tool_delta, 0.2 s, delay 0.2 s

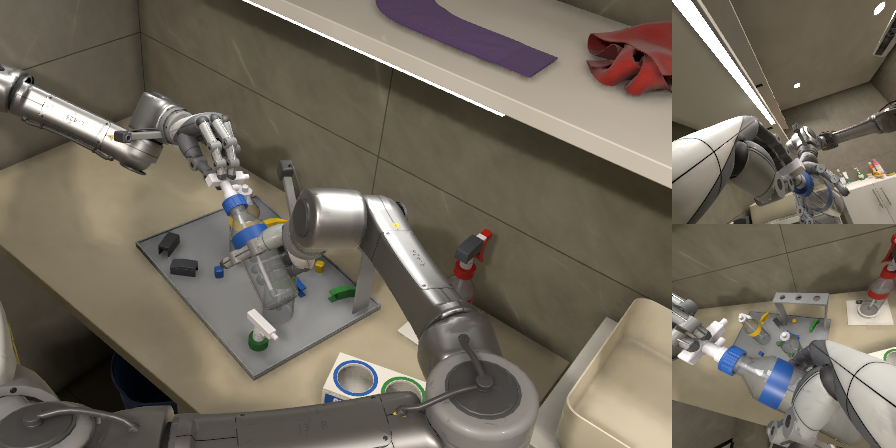R -66 725 790, -80 59 11, 52 58 62, 60, tips 12 12 134, 25 89 135, 6 89 135, -11 90 131. L -114 648 897, 50 40 -77, -44 88 17, 10, tips 16 -38 134, 26 -64 135, 7 -64 135, -11 -47 60. Base. Camera 976, 6 63 78, 99 -10 0

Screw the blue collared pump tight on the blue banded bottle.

R500500500500500500481t502511500i500488500m500489500r500489500 L501500499505500423490t494470487i497518493m499515492r500501500 B500500500
